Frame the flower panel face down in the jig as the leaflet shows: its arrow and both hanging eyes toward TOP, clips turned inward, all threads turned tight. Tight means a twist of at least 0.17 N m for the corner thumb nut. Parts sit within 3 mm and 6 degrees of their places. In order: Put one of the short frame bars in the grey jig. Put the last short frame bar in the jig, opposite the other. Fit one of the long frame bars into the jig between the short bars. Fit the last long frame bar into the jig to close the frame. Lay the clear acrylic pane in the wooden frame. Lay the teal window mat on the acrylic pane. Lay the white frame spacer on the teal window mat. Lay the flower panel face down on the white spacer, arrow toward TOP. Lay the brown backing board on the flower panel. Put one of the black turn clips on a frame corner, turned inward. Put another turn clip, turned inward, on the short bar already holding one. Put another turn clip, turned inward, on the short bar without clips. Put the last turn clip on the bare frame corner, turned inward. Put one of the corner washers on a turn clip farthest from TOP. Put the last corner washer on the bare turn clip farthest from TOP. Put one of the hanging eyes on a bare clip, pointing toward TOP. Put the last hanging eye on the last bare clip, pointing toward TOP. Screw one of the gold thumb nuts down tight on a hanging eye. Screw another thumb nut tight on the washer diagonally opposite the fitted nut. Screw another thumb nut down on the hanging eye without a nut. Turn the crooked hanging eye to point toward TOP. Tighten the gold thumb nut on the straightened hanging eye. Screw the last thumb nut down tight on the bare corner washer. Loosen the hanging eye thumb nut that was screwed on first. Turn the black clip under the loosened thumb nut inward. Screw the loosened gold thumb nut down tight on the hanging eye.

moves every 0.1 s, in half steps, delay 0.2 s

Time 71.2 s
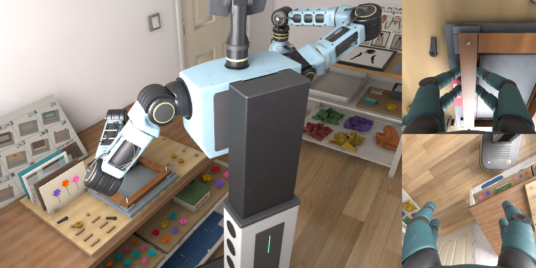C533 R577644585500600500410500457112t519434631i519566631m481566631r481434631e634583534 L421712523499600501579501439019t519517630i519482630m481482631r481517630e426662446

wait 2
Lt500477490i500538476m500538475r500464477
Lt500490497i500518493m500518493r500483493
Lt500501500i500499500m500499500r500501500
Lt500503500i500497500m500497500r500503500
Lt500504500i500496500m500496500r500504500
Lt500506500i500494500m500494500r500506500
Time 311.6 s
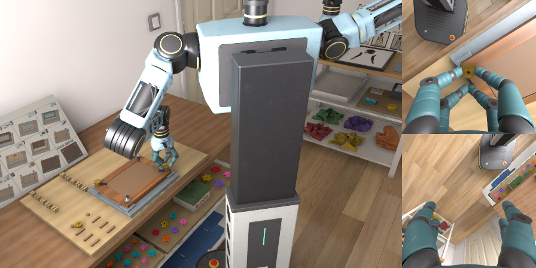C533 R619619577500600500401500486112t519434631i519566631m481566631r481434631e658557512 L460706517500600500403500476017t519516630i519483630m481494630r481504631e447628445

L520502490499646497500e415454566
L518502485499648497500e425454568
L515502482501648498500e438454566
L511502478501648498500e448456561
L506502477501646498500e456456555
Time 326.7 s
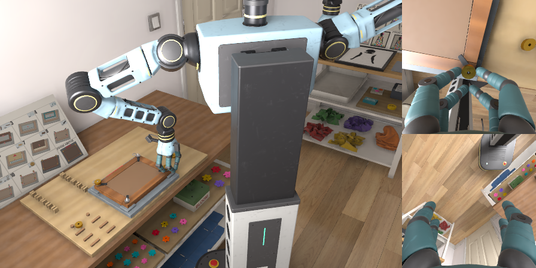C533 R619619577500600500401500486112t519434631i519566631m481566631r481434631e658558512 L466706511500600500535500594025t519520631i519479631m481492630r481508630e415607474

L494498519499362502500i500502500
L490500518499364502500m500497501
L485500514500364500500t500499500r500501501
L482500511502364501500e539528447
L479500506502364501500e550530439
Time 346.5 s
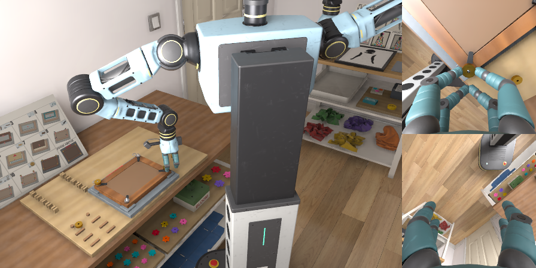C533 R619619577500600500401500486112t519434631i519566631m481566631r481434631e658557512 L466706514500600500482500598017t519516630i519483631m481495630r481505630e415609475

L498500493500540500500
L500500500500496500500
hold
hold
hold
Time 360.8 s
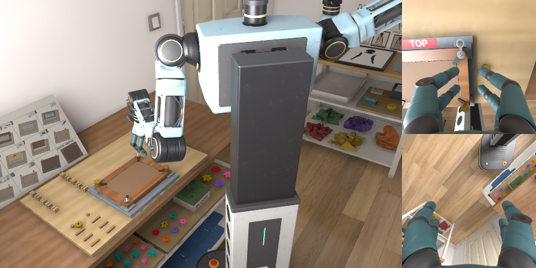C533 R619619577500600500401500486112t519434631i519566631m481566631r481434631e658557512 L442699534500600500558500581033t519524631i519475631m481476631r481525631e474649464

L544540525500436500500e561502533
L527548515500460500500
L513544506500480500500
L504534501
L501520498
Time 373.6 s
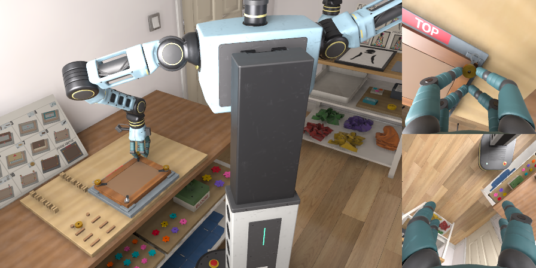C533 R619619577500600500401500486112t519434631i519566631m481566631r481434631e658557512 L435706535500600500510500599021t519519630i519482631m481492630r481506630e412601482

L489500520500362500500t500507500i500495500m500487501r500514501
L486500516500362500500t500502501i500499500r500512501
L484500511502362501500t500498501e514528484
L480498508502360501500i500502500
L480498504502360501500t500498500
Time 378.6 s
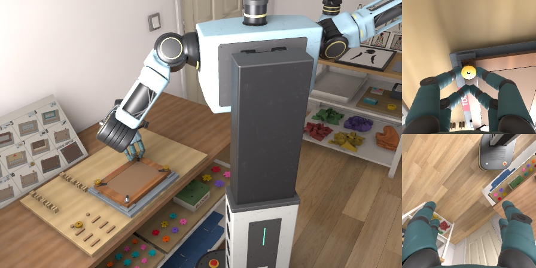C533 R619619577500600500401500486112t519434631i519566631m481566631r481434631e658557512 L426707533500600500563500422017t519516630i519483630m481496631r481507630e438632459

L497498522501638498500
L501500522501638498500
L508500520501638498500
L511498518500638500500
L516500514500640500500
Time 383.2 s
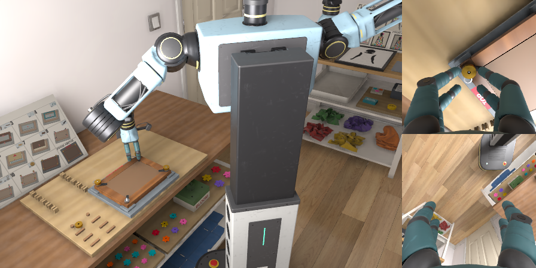C533 R619619577500600500401500486112t519434631i519566631m481566631r481434631e658557512 L426707534501600500540500408030t519523631i519477631m481477631r481523631e430626462

L520500490500360500500
L523500493500360500500t500494500i500506500m500505500r500495500
L523500499499360502500
L522500503499362502500t500494500i500506500m500505500
L520500509499362502500t500499499i500501500m500505500r500495500
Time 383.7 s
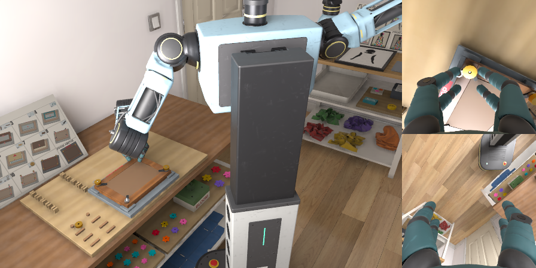C533 R619619577500600500401500486112t519434631i519566631m481566631r481434631e658557512 L430706531501600500599499490027t519522631i519478631m481478631r481522631e448638458

L517500512500362500500m500505500r500495500e590542539
L514500515500360500500m500505500r500495500e587538548
L511500518499360502500m500505500r500495500e585532556
L508500520499360502500m500505500r500495500e582528565
L504500520499368502500m500505500r500495500e575520567
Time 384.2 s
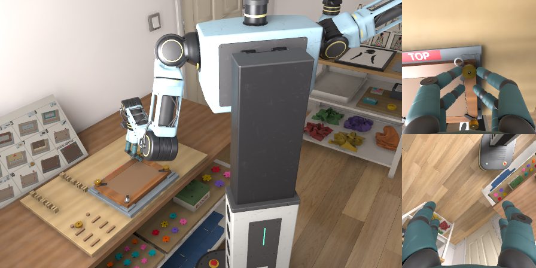C533 R619619578500600500401500486112t519434631i519566631m481566631r481434631e658557512 L434706533501600501558499582023t519520631i519481632m481486631r481514631e468649465

L501500515500408500500m500505500r500495500
Lt500500501m500505500r500495500
Lm500504500r500495500
L499500497499498502500t500494498i500511496m500508496r500492496
Lt500489495i500519492m500515491r500485491
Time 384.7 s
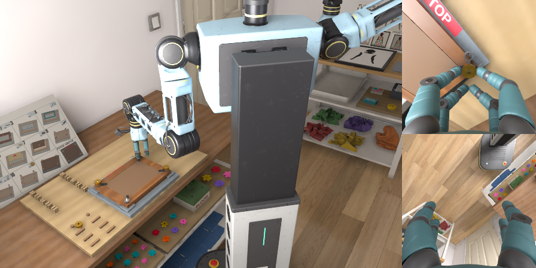C533 R619619578500600500401500486112t519434631i519566631m481566631r481434631e658557512 L435706537500600501479500598023t519520631i519481632m481493631r481508631e482653476

Lt500493497i500513495m500511494r500490494
L499498497500508500500t500493498i500512496
L497498491500548500500t500493498i500512496
L497498484500592500500i500513496m500511495r500490495
L495498477500624500500t500492497i500514495m500511494r500489494e425480435
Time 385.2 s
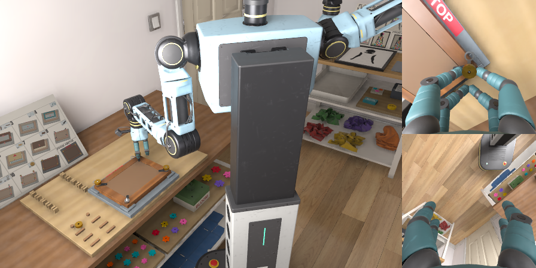C533 R619619578500600500401500486112t519434631i519566631m481566631r481434631e658557512 L435707537500600500479500598019t519518630i519483631m481494630r481506630e482653476

L491498476500638500500t500491497i500517494m500514493r500487493e413472433
L486500479501640498500t500489496i500519492m500516491r500484492e406464439
L483500482501640498500t500487495i500521490m500518489r500482490e405458449
L479498487501640498500t500486494i500523489m500520488r500480488
L478498491501640498500t500484494i500525488m500522487r500479487
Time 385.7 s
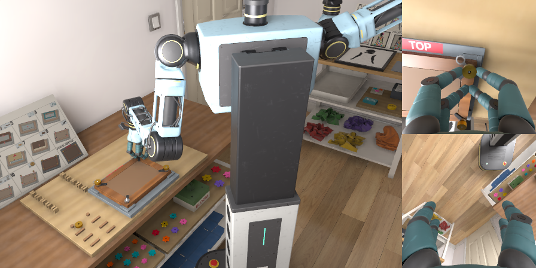C533 R619619577500600500401500486112t519434631i519566631m481566631r481434631e658557512 L434707533499600500559501581018t519518630i519483631m481495630r481506630e467649464

L477498494501640498500
L475498498501640498500t500485494
L476500503501642498500
L478498510501640498500
L481498513501640498500
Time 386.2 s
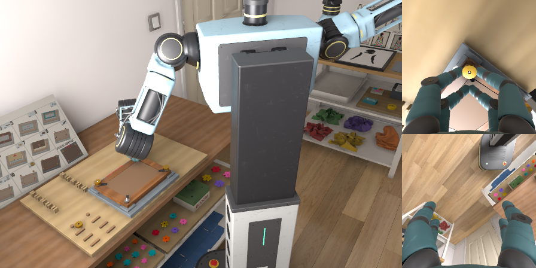C533 R619619577500600500401500486112t519434631i519566631m481566631r481434631e658557512 L430707531500600499599500489017t519518630i519484631m481495630r481505630e447638458

L484498516501640498500
L490498518501640498500
L493498521501640498500
L499498521501638498500
L504498520502638501500
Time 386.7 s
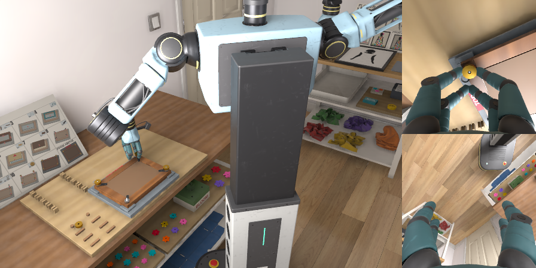C533 R619619578500600500401500486112t519434631i519566631m481566631r481434631e658557512 L426707534500600499538499408017t519518630i519484631m481495630r481505630e430627462

L506498519502638501500
L511498516500640500500
L515498513498640499500
L518498510499640497500
L521498507501638498500
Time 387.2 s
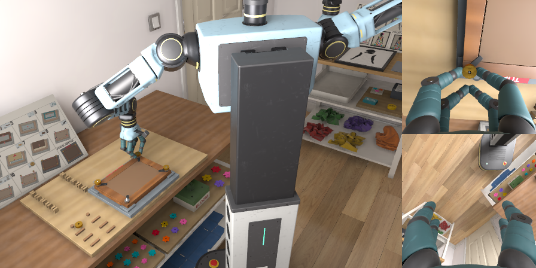C533 R619619578500600500401500486112t519434631i519566631m481566631r481434631e658557512 L427707539499600500431499428017t519518630i519484631m481495630r481505630e419615473

L521498501501638498500
L522498497500638500500
L521498492500640500500
L519500487500640500500
L516500484500640500500
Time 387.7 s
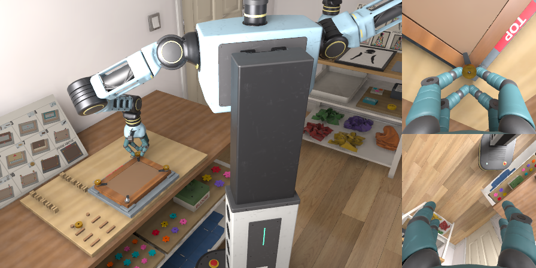C533 R619619578500600500401500486112t519434631i519566631m481566631r481434631e658557512 L431707541500600500401500514017t519517630i519484631m481495630r481505630e416611478

L513498481500640500500
L509498478500640500500
L504498476500640500500
L501500477500632500500
L499500483500592500500
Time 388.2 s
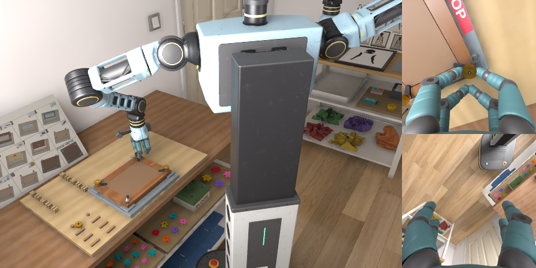C533 R619619578500600500401500486112t519434631i519566631m481566631r481434631e658557512 L435707537500600500464500593017t519518630i519484631m481495630r481505630e413605481

hold
L499498497500514500500
hold
hold
L500498500500496500500t500489496i500519492m500517491r500484491
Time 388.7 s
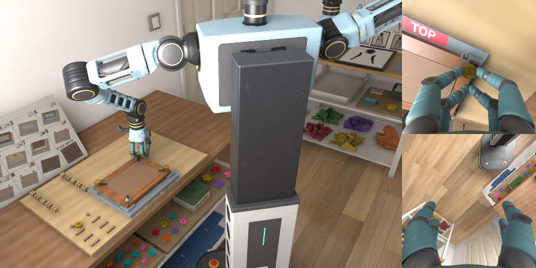C533 R619619578500600500401500486112t519434631i519566631m481566631r481434631e658557512 L435707534500600500525500597017t519518630i519484631m481495630r481505630e412601482

L499498502500486500500t500496499i500507498m500506498r500494498
L500498506500450500500t500501500i500499500m500499500r500501500
L499500515500412500500t500503500i500497500m500497500r500503500e507522492
L498500518502380501500t500505500i500495500m500495500r500505500e509528486
L496500518502366501500t500507500i500494499m500486500r500514500
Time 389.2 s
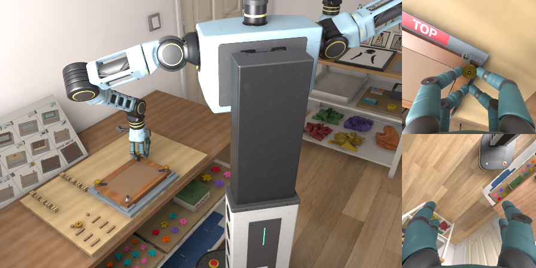C533 R619619578500600500401500486112t519434631i519566631m481566631r481434631e658557512 L435707535500600500515500599020t519518630i519483631m481494631r481506630e412602482

L492498516500362500500t500504501i500494500m500486501r500513501
L489498515500362500500t500499501i500498500r500510501
L483498513500362500500i500501500r500505500
L480500508502362501500t500498500r500503500
L478498503502362501500e513522481
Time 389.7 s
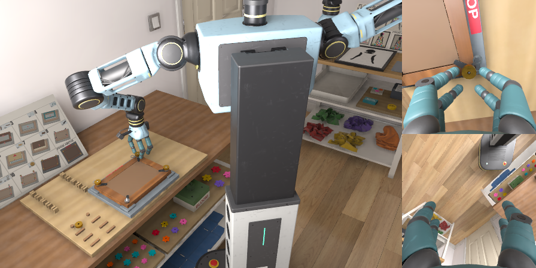C533 R619619578500600500401500486112t519434631i519566631m481566631r481434631e658557512 L433707540500600500420500560032t519524631i519476631m481479631r481520631e415609479

L479500499500362500500m500499500
L479498493500362500500
L480500489500360500500
L482500485500360500500
L484500484500362500500
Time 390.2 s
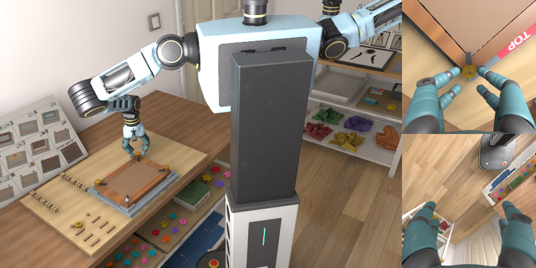C533 R619619578500600500401500486112t519434631i519566631m481566631r481434631e658557512 L429707540500600500404500471029t519522631i519477631m481478631r481523631e417613476

L488498479499362502500e530534459
L493498477499362502500
L497498476499362502500
L502498475500362500500
L508500477500362500500
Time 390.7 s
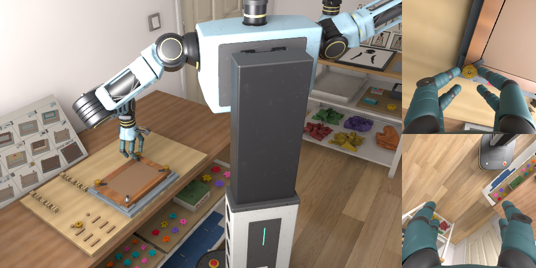C533 R619619578500600500401500486112t519434631i519566631m481566631r481434631e658557512 L426706537500600500478500402029t519522631i519477631m481477631r481523631e422619468

L511500478500360500500
L515500482499360502500
L518500485499362502500
L520498490499362502500
L521500494499362502500t500495500i500505500m500506500r500495500
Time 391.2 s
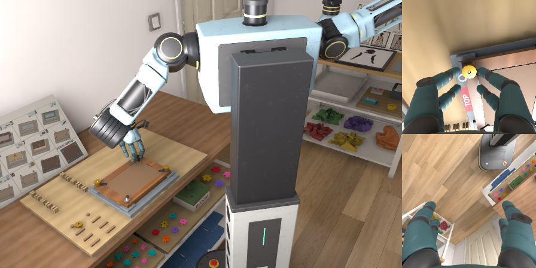C533 R619619577500600500401500486112t519434631i519566631m481566631r481434631e658557512 L427706532501600500581499441029t519522631i519477631m481477631r481523631e438632459

L523500499500362500500
L522500503500362500500t500495500m500506500
L520498509499362502500t500499500i500505500m500506500r500495500
L517500512499362502500i500499500m500506500r500495500e589546536
L516500516499362502500i500499500m500506500e587540544
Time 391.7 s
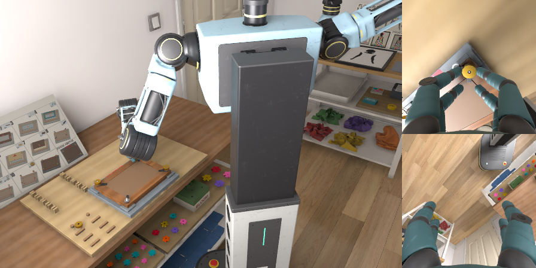C533 R619619577500600500401500486112t519434631i519566631m481566631r481434631e658557512 L432706531501600500595499531022t518519632i519481631m481483631r481518631e454642459

L513500517500362500500i500499500m500506500r500495500e586534552
L506500519500362500500m500506500r500495500e585530562
L504500518500370500500m500506500e577524566
L502500513497408501500r500495500e551514549
Lm500503500r500495501
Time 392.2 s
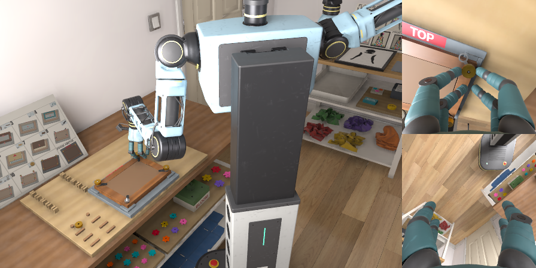C533 R619619578500600500401500486112t519434631i519566631m481566631r481434631e658557512 L435706535501600501520499598023t518519631i519480631m481491631r481512631e473651469

L497500501499486502500r500495500
Lt500496499i500505499m500505498r500496498
Lt500490496i500515495m500515492r500487493
L499500497500508500500t500484494i500524490m500524486r500479488
L499500489500550500500t500483493i500526488m500526484r500477486
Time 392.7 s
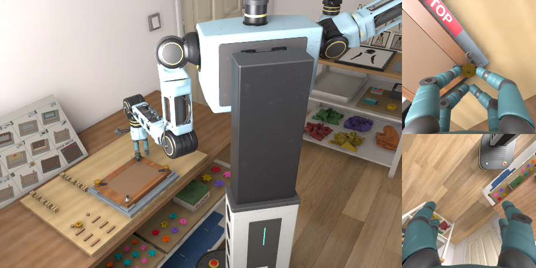C533 R619619578500600500401500486112t519434631i519566631m481566631r481434631e658557512 L435706537500600500479500598022t518518631i519480631m481494632r481507632e480653475

L497498482500598500500i500526488r500477486
L494498475500632500500e421474434
L489498475500646500500e406466433
L484500478501648498500e399458441
L481500481501650498500e398452451
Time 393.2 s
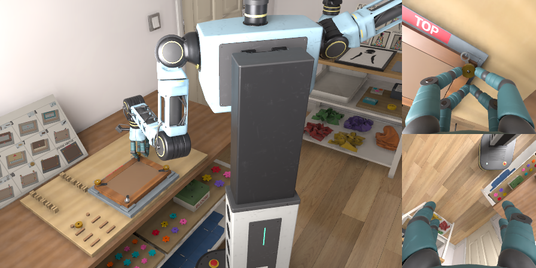C533 R619619578500600500401500486112t519434631i519566631m481566631r481434631e658557512 L435706535500600500525500597017t519516630i519482631m481496631r481506631e473651468

L477500486501648498500e398446464
L476498490501648498500
L474498496501648498500
L474500502501650498500
L475500506501650498500
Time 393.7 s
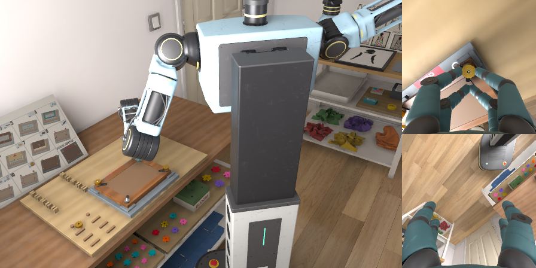C533 R619619577500600500401500486112t519434631i519566631m481566631r481434631e658557512 L431706531500600500598500521017t518516630i519483631m481496631r481506631e451640458

L477498511500648500500
L482498517500648500500
L485500520501648498500
L491500522501648498500
L497498522501648498500
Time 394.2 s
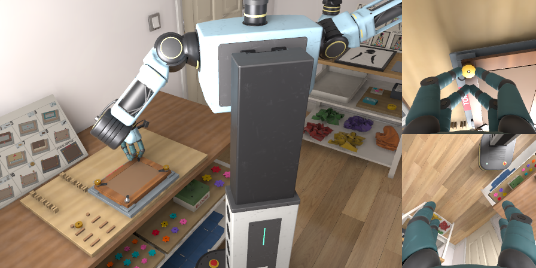C533 R619619577500600500401500486112t519434631i519566631m481566631r481434631e658557512 L426706533499600500561500421017t519516630i519483631m481496631r481506631e433628461

L503498522500648500500
L508498521500648500500
L513500519500648500500
L516500516501646498500
L520498511501646498500
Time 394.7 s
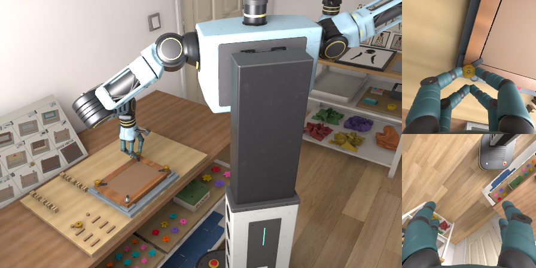C533 R619619578500600500401500486112t519434631i519566631m481566631r481434631e658557512 L426706538499600500455499411017t519516630i519483631m481496631r481506631e420617470

L522498505501646498500
L523500499500648500500
L523500495500648500500
L523500489500648500500
L520500485500648500500
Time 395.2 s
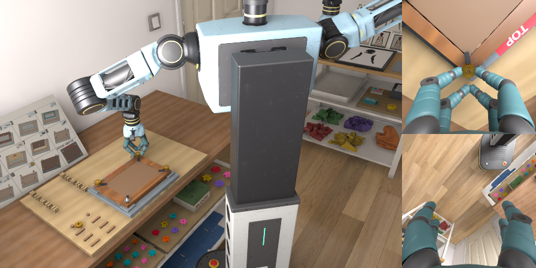C533 R619619578500600500401500486112t519434631i519566631m481566631r481434631e658557512 L430706541500600500400500501017t519516630i519483631m481496631r481506631e415610478

L517500480500648500500
L513500479500640500500
L508500484500598500500
L503500491500550500500
hold
